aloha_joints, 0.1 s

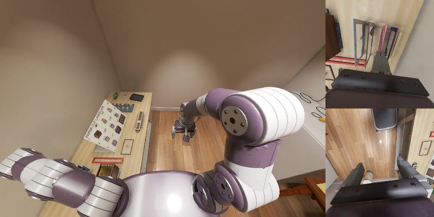R joints -11 -1 16 127 0 38 11, 322 -134 426, 0 0 -100, 0 100 0, 94. L joints 70 70 13 64 0 33 -76, 228 647 144, -1 0 -100, 11 99 0, 1. Torso joints 915. Base. Camera 21 -1 991, 68 -4 -73, -6 -100 0
[1.217, 1.222, 0.225, 1.123, -0.008, 0.572, -1.321, 0.01, -0.198, -0.018, 0.285, 2.208, 0.001, 0.667, 0.197, 1.00, 0.915, 0.000, 0.000, 0.000]

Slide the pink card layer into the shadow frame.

[1.217, 1.100, 0.232, 1.206, -0.008, 0.606, -1.322, 0.00, -0.197, -0.019, 0.285, 2.209, 0.001, 0.667, 0.195, 1.00, 0.915, 0.000, 0.000, 0.000]
